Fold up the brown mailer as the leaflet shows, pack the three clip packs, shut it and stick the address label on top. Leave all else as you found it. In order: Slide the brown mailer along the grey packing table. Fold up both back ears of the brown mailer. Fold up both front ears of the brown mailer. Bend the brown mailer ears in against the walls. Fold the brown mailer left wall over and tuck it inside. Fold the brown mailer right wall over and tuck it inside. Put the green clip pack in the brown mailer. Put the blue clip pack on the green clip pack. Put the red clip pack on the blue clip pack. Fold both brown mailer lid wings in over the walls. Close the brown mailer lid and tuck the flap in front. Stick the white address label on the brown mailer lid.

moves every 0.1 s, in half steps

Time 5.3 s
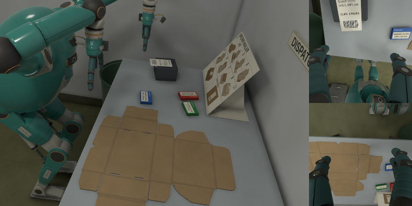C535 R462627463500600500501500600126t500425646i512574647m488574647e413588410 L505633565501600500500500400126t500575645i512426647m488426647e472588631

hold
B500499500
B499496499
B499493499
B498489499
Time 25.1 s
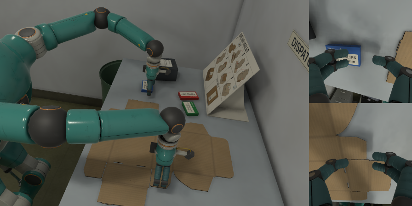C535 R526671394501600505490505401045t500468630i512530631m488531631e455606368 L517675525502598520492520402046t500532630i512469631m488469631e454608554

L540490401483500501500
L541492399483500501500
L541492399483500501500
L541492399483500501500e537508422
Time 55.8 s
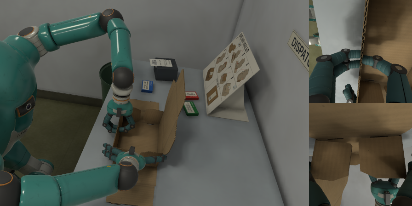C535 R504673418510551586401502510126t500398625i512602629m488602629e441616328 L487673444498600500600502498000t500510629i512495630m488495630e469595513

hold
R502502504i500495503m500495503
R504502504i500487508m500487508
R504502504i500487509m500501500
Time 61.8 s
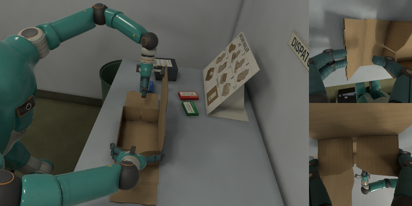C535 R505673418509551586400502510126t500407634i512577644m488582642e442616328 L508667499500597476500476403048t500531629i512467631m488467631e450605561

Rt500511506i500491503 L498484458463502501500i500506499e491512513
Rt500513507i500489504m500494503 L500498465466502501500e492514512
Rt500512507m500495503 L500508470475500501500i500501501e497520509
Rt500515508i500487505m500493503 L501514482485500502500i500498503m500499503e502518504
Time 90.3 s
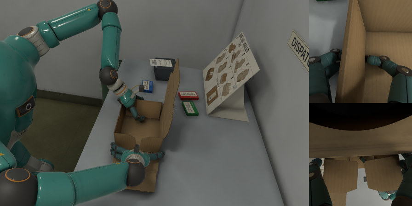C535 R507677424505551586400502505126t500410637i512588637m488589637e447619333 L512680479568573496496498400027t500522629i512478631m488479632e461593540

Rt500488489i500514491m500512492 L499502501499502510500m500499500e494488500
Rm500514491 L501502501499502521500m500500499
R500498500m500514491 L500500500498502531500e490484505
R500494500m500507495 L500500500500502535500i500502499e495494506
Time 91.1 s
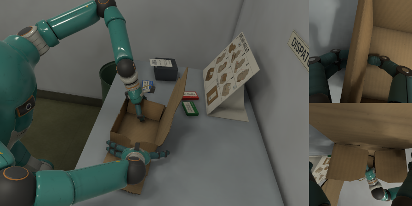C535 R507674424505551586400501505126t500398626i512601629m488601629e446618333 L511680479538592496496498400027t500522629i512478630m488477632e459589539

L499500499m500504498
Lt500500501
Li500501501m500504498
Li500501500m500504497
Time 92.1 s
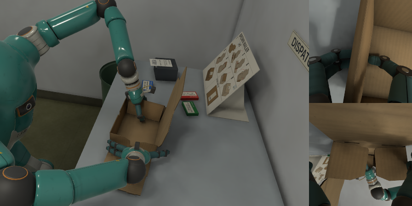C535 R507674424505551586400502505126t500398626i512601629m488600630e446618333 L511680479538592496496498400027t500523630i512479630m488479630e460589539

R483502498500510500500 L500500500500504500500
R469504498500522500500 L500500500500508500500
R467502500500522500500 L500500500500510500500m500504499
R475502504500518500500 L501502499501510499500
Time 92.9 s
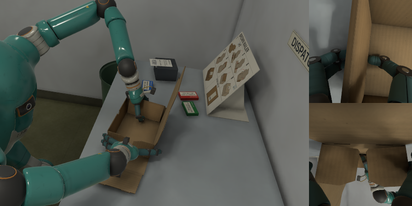C535 R501674429518551584402501520126t500398626i512601629m488601630e443614330 L512681479538592494485500401027t500522629i512479630m488478631e459590541

R505500515500502500500m500503498
Li500501500
hold
Li500502500m500506497
Rt500505504i500495503m500498502
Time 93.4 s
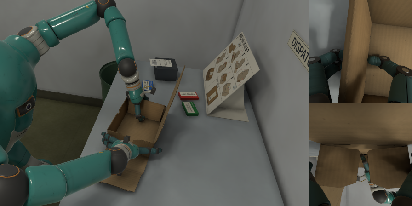C535 R501674430518551584402502520126t500398626i512601629m488605626e444614330 L512681479538592493484499401028t500522629i512478631m488477631e459590541

Rt500512510i500487508m500497502 Lt500499500m500507497
Rt500512510i500487508
Rt500513510i500497502 Lt500499501i500503499
R500500503t500502501m500497503
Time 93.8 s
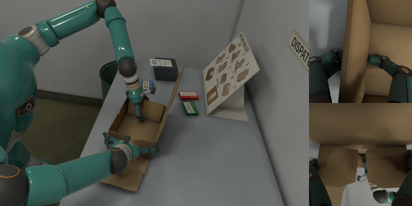C535 R501674429519551584402502521126t500408635i512594634m488602629e444614330 L512681480538592493484499401027t500522629i512478631m488477631e459590541

Ri500499501 Lm500508496
Ri500497502m500497503 Li500504499
Rm500494505 Lt500501500
Lm500508496
Ri500498501
Rm500496504 Lm500508496
Li500503498
R500502500m500495504
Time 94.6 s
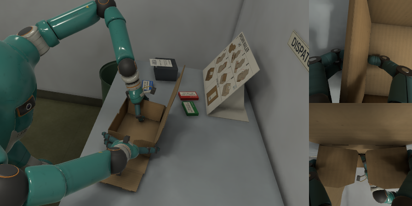C535 R501674430518551584402501520126t500406632i512594634m488604627e443614330 L512681480538592493484499401027t500522629i512479631m488478631e459590541

R500502497 Li500503498
R498500496 Li500503499m500508496
R498500496
Rm500497502 Lt500499500m500507496
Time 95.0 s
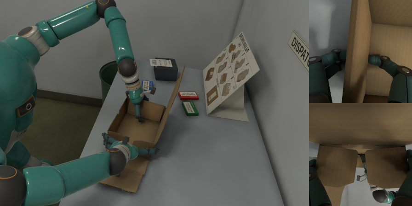C535 R501674429519551584402501521126t500406633i512593634m488602629e443614330 L512681479538592493484499401026t500523630i512480630m488480630e459590541

hold
R500500500i500499501m500498501
Rm500499501 Li500501500m500506497
Rt500502501 Lm500505497
Rm500501500
Rt500503502i500498501m500498502 L500498497499500501500t500502500i500496500m500501498
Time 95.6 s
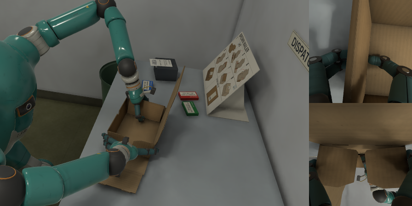C535 R500674428519551584402501521126t500407633i512593635m488602628e442614329 L511681479538592493484499401025t500523630i512480630m488480630e459590541

Rm500496503 L500498494490500502500t500507500i500492500m500496498
Ri500497502 L498496493482500502500t500508500i500491499m500495498
L497496494476500505500t500507500i500494500m500496498
Rm500498502 L498494496473500505500t500504500i500498500m500497499
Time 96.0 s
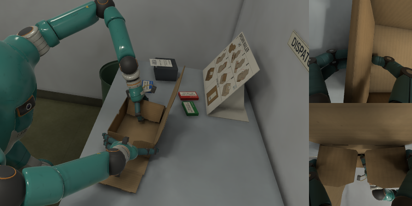C535 R500674428519551584402501521126t500407633i512592635m488600630e443614329 L511680478535591480484485403042t500531630i512472630m488473629e457592546

L500494497477500504500t500505502i500501500m500501500
L501496499485500502500t500497501i500505499m500505500
Lt500490498i500509497m500510498
Lt500486496i500510497m500512497
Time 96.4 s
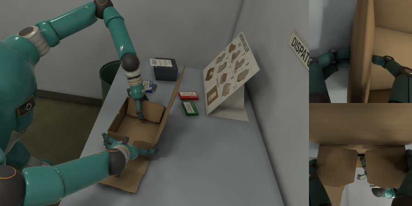C535 R501674428519551584402502521126t500407633i512592635m488602629e442614329 L511679477534590471484476404036t500528630i512476629m488473630e455595550

Ri500497502 L499500499t500491497i500507498
Lt500496497i500507499m500510498
Lt500501500i500504500m500507499
L498498496t500504500i500502500m500505499
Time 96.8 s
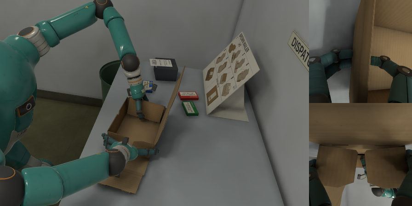C535 R500674428519551584402502521126t500407633i512592635m488602629e442614329 L511679478534590471484476404028t500523628i512479630m488477630e455595551

Ri500496502m500498501 Lt500503501i500501500m500503499
Lt500499500i500500499m500501500
Li500499499m500500499
Lt500500499i500498499m500499499
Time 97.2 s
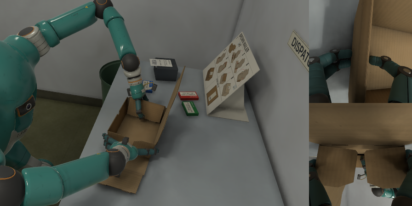C535 R500674428519551584402501521126t500406633i512591636m488600630e442614329 L511679477534590471484475404031t500524628i512477630m488474631e455595551

Lt500502500i500497499m500498499
Ri500496502m500501499 Lt500503501i500498500
hold
hold
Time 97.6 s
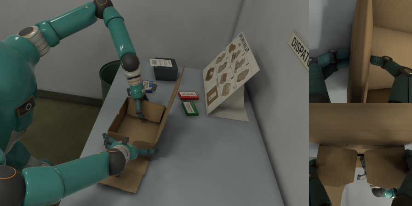C535 R500674428519551584402502521126t500406633i512590636m488600630e442614329 L511679477534589471484475404037t500527629i512474630m488471630e455595551

Rt500504503i500496503 Lt500501500
Rt500506504i500495504
Rt500507504i500494504m500500499 Li500501499m500502499
Rt500508505i500492505m500499501 Lt500500499
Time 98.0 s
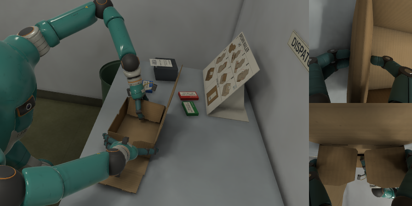C535 R500674428519551584402502521126t500409634i512590636m488598631e442614329 L511679477534590471484476404038t500527629i512474630m488471630e455595551

Ri500490505m500499501
Rt500507505i500490505m500499501 Lt500499499m500503499
Rt500507504i500489505m500496502 Lt500499499i500502500
Rt500508504i500489505m500495503
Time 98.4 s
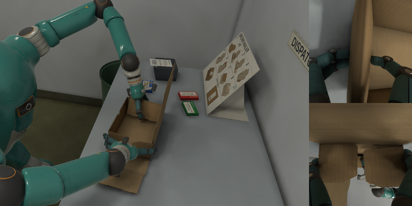C535 R500674428519551584402502521126t500412636i512588638m488597632e442614329 L511679477534590471484476404038t500527628i512474629m488471630e455595551

Rt500508505i500488506
Rt500509505i500488506m500497502 L499500499497500500500t500502500i500497500m500500499
Rt500509505i500487506 L499498499493500502500t500505501i500496500
Rt500511505i500485507m500496502 L500496500489500503500t500506502i500495501m500499500e492502512
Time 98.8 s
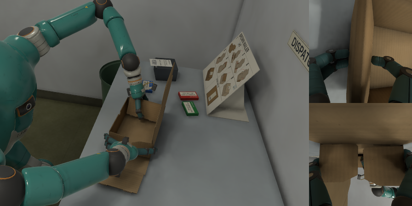C535 R500674428519551584402502521126t500413637i512587638m488595633e442614329 L511679477533589469484473405041t500529628i512472630m488470630e454595551

Rt500511505i500483507m500496502 L501496499487498502500t500506502i500496501
Rt500511506i500482508m500497502 L501496499489498500500t500505502i500498501
Rt500511506i500481508m500498502 Lm500501500
Rt500512506m500489507 L500498497496500502500t500500501
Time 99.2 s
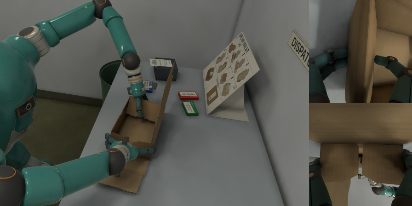C535 R501674428519551584402502522126t500415638i512585639m488591636e442614329 L511678477533587463485466407051t500536630i512468631m488467630e453596554

Rt500514507i500480509m500487507 Lt500498500
Rt500515507i500479509m500487506 Lm500503500
Rt500517508i500478509
Lm500504500
Lt500498500m500505500
Lm500505499
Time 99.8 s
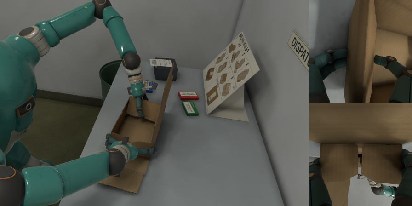C535 R500674428519551584402502521126t500414638i512584640m488585638e442614329 L511678477532587462485465407050t500534630i512468631m488466631e453596554

Lm500506499
Lt500499499
Rt500514507i500480508m500492504 L501500499501502499500t500500501i500504500m500503500
R500504503t500510505i500483507m500495503 L507502498508506497500t500501500i500505500m500502500
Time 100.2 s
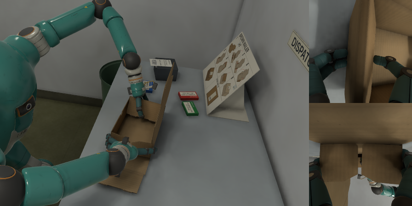C535 R500674428519551584402502521126t500414638i512584640m488585638e442614329 L511678477532587463484466407048t500533630i512469631m488467631e453596554

R500506503t500508504i500485506m500497502 L511504500517508497500i500505500m500501500
R501506501t500507503i500488505m500498501 L508506500524506495500t500497499i500502499m500504499
R500506500t500506504i500490505m500499501 L504508501528504493500t500489496i500507497m500509497
Rt500508505 L503508503527500492500t500482494i500512495m500514495
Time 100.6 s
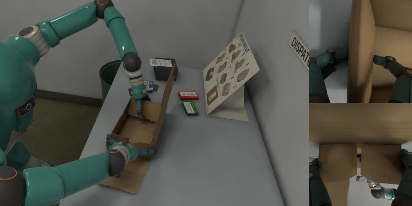C535 R501675428519551584402502522126t500412636i512583640m488585638e443615329 L513679477534591475479481404043t500531629i512472630m488470630e456594548

Rt500510506i500489505m500497502 L502506504524498492500t500484494i500513495m500513495
Rt500509505i500490504 L502504504519500491500t500487495i500515495m500514496e510482468
Rt500508504 L501502501517500491500t500492498i500513496m500513497
Rt500506504i500492504m500498501 L500500500514500491500i500512496m500511497
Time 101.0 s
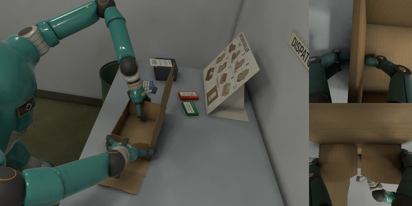C535 R501675428520551584402502521126t500411636i512584640m488586638e442615329 L513681479539591490480498402016t500515624i512482628m488481628e458591542

Ri500493503 L500500500510500493500t500495500i500512496m500511497
R500500506t500508505m500497502 L500500500504502493500t500494499i500513495m500511496
Rt500507504 L500498500500502494500t500494499i500513495m500511496
Rt500506504i500494503m500498501 L500498500497502494500t500494499i500514495m500512496
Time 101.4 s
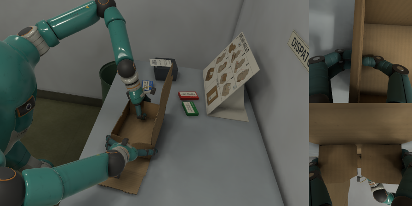C535 R500675428520551584402503521126t500411636i512584640m488587638e442615329 L514681480543590494480503402007t500510625i512486628m488486628e459590541

Rt500505503i500495503m500498501 L500498500494502495500t500493498i500515494m500512495
L500498500494502495500t500493498i500515493m500513495
Ri500496502m500499500 L500498500495502493500t500491497i500516492m500513494
Ri500496502m500499500 L501498501495500493500t500490496i500516491m500513493
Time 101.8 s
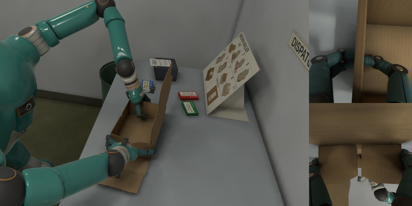C535 R500675428520551584402503521126t500411636i512584640m488587638e442615329 L514681481545589492480502402004t500510627i512489630m488488630e458591543

Rt500504503i500497502m500501500 L501498501494500495500t500490495
Rt500505503i500496502m500499501 L501498501496502496500m500513492
Rt500506503m500498501 Lt500493496i500513491m500511494
Rt500504502i500497501m500498501
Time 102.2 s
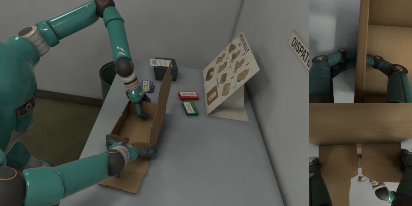C535 R501675428520551584402502522126t500412637i512585640m488588637e443615329 L514681481547588490479500402004t500510628i512489631m488489630e457591544

Rm500499500 Lt500491495i500514490m500512493
Rt500504503m500499501 Lt500490494i500516489m500513492
Rt500507504i500495503m500497502
Rt500508505i500494503m500495503
Rt500507504i500495503 Lt500490495
Rt500505503i500496502m500496502 L500500500497500497500
R499504501t500504502m500498501 L500500500495500490500
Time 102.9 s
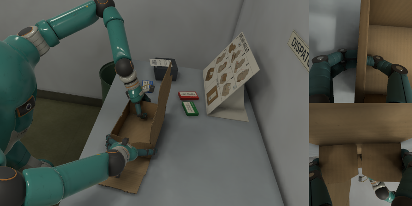C535 R501675428520551584402502522126t500412637i512585640m488587638e443615329 L514680481548587489479499402004t500510628i512489631m488489630e457591545

R499506501t500503502i500497501m500499500 L500500500492500485500
Rm500501500 L500502500491500483500
Rt500504503m500498501 L501506499491500483500
Rt500506503m500496502 L501508499
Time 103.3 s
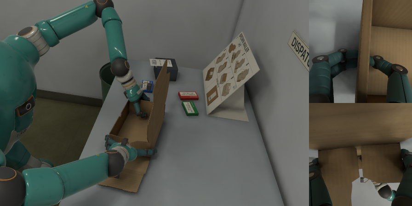C535 R500676428520551584402502522126t500411637i512585639m488589636e443615329 L514679481555582486480497402004t500511629i512490631m488489630e456593548

Rt500505503m500494503
R503502500m500496503 L501510499497500492500
Rt500505503i500496502m500495503
Rt500506503m500494503
Ri500497502m500493504
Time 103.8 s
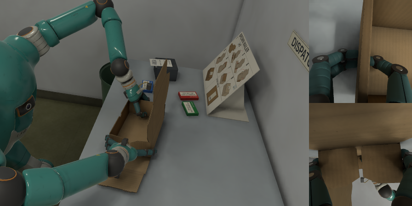C535 R500676428520551584402502521126t500412637i512585639m488588637e443615329 L514679481555582485480496402004t500511629i512490631m488489630e456593548

Rt500505503m500494503 L501516499
Rt500506504i500496503m500494504 L501520499
Ri500495502m500493504 L501524499t500487490i500513492m500512493
Rt500506503 L501526499
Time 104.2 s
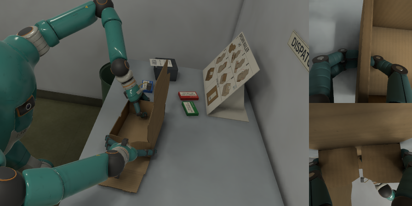C535 R500676428519551584402502522126t500412637i512585640m488588637e443615329 L514679481555582485479496402004t500511629i512490630m488489630e456593548

Rt500504502i500497501m500495502
Rt500503502i500499501m500498502
Rt500504503i500498501m500497502
Rt500506504i500496502m500495503
Rt500505503i500497502
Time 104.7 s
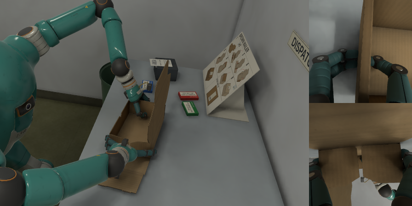C535 R500676428519551584402501522126t500412637i512585640m488588637e443615329 L514680481554583484479495402004t500510628i512490630m488489630e456593549

Rt500504502i500498501m500496502 L501526499t500489492i500511493m500511494
Rt500503501i500499500m500499500 L501528499t500490493i500511494m500510495
Rt500502501i500500499m500501500 Lt500491493i500510494
Rt500503502i500499501m500499501 L501530501t500492494m500509496
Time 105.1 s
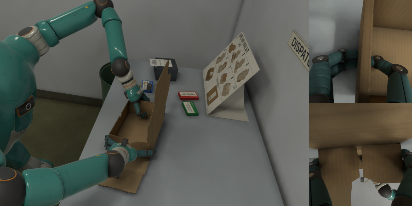C535 R500676428519551584402501522126t500412637i512586639m488590636e443615329 L514680481554583484479495402005t500511628i512490630m488488630e456593548

Rt500505503i500497502m500495503 L501532501i500509495
Rt500508505i500494504m500491505
Rt500507504i500495503 Lm500508496
Rt500505503
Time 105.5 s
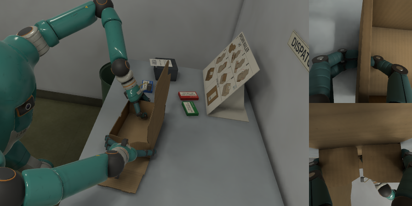C535 R500676428519551584402501522126t500413637i512585639m488588637e443615329 L514680481554582484478496403005t500511628i512490631m488489630e456593548

Rt500504502i500497501m500494503
Rt500503502i500498501m500497502
Rt500502501i500499500m500499501 Lt500493496i500508496m500507497
Ri500498501m500498501 L501534501t500494496i500507496
Ri500498501 Lt500495496m500506497
Rt500503502m500496502 Lt500496497i500506497m500505498
Rt500505503i500497502m500494504
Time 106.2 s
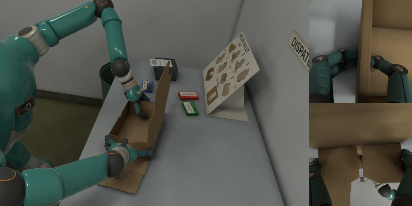C535 R500676428519551584402501522126t500412637i512586639m488589636e443616329 L514680481554582484478495403005t500511628i512489631m488488630e456593548

Rt500506504i500496502m500493504
hold
Rt500505503 Lt500496498
Rt500504502i500498501m500496502
Rt500503502i500499501m500498502
Rm500499501 Lt500497498i500505497
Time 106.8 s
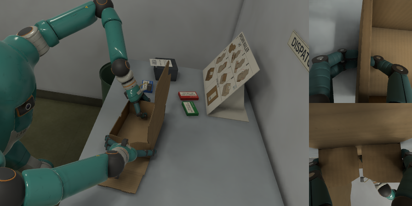C535 R500676428519551584402501522126t500412637i512586639m488588637e443616329 L514680481554582484478495403005t500511628i512489631m488488630e456593549

Rm500497502 Li500504498m500503499
Rt500503502i500499500m500497502 Lt500499499i500502499m500501499
Ri500500499m500498501 Lt500501500i500499500m500499500
Rt500502501m500499500 Lt500502500i500498500m500498500
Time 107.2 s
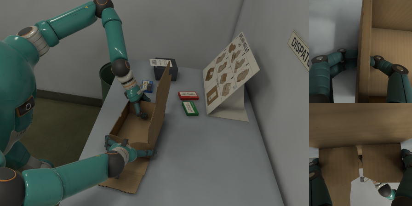C535 R500676428519551584402501522126t500412637i512586639m488589636e443616329 L514680481554582483478495403007t500512628i512488631m488487630e456594549

Rm500500499 Lt500504500i500497500m500497500
Ri500498501m500499500 L496534504t500505500i500496500m500496500
Rt500504502i500497502m500497502 Lt500510501i500491499m500492500
Lt500510502i500493500m500494501
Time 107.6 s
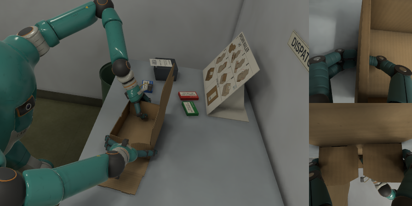C535 R500676428519551584402501522126t500411637i512587638m488590636e443616329 L515680480554582482477494403017t500518629i512484631m488483630e456594549

Rm500496503 Lt500509502
Lm500499500
Lt500502500
Lt500500499
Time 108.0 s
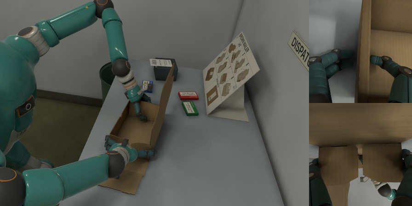C535 R500676428519551584402501522126t500412637i512586639m488589637e443616329 L515680480554582482477494403030t500526631i512479631m488479630e456594549

Lt500499499
Lt500498499
Lt500497499
Lt500497499
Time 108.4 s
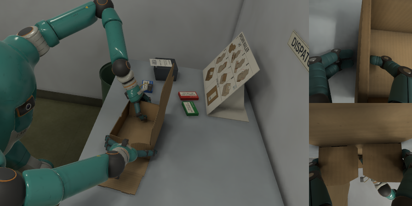C535 R500676428519551584402501522126t500412637i512586639m488589637e443616329 L515680480554582482477494403029t500525630i512479631m488479630e456594549

Lt500497499
Lt500497499
Lt500497500
hold
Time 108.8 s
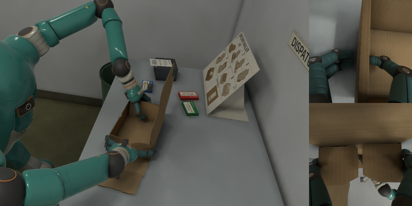C535 R500676428519551584402501522126t500412637i512586639m488589637e443616329 L515680480554582482477494403026t500522629i512479631m488479630e456594549

Lt500498500
hold
hold
L496528507
L495520506e507512498
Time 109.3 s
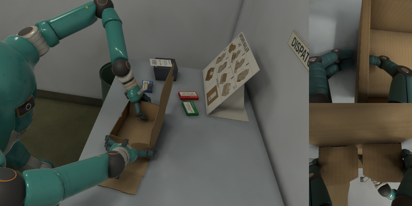C535 R500676428519551584402501522126t500412637i512586639m488589637e443616329 L515680480554582482478494403026t500522629i512479631m488479630e456594549

L496508507e503506500
L496498504e499502504
L499498504
hold
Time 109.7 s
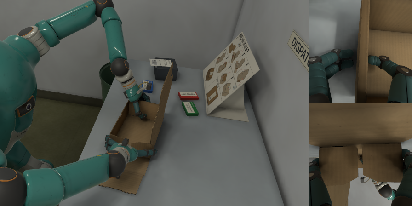C535 R500676428519551584402501521126t500412637i512586639m488589636e443616329 L514679481556581484479495402026t500522629i512479631m488479630e455593549

Rt500505503m500495503
Ri500497502m500493504
L499504501501498499500t500500499i500505500m500504500
Rt500506504i500495503m500491505 L499506501503500506500t500501500m500505500
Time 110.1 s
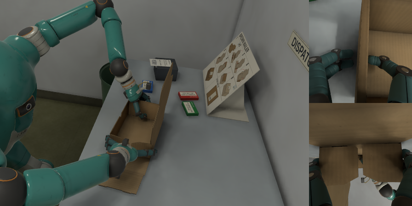C535 R500676428519551584402501521126t500412637i512586639m488588637e443615329 L514679481557581484479496402025t500522629i512480631m488480630e455593549

Rm500491505 L500508500508500512500i500505499
L501508501509500514500i500506499m500505500
Rt500505503i500497502m500495503 L501508501509498511500i500505500m500505500
Rt500504502i500499500m500498501 L501506501505498507500i500505500m500505500
